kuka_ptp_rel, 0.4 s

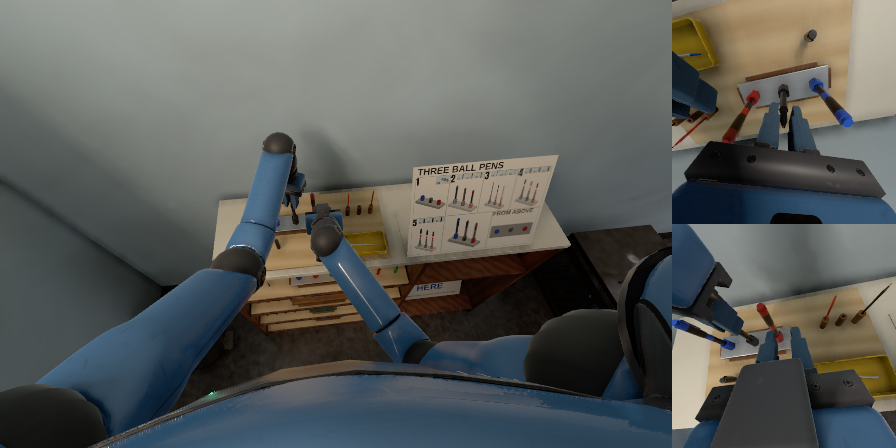R joints -30 3 99 -28 -58 36, 583 -29 149, 79 0 -61, -1 -100 0, 22. L joints -16 38 60 0 -98 -7, 633 61 137, 0 0 -100, 39 92 0, 17. Torso joints 808. Base. Camera 98 -9 859, 52 -7 -85, -13 -99 0

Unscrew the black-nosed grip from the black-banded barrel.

L: PTP_REL {A1 0.06, A2 0.16, A3 -0.12, A4 0.13, A5 -0.09, A6 -46.62}
